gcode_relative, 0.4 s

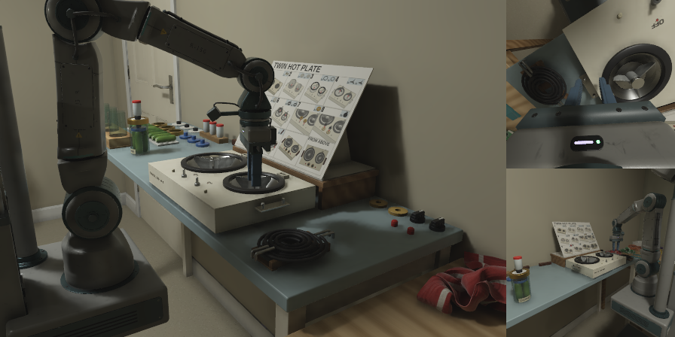R 381 -128 114, -1 0 -100, 34 94 0, 32. Base. Camera -83 -899 412, 49 82 -29, 86 -51 0

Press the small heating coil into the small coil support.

G91 G1 X-18.5 Y-31.1 Z-0.2 A0.2 B-0.1 C-33.6 S31.7
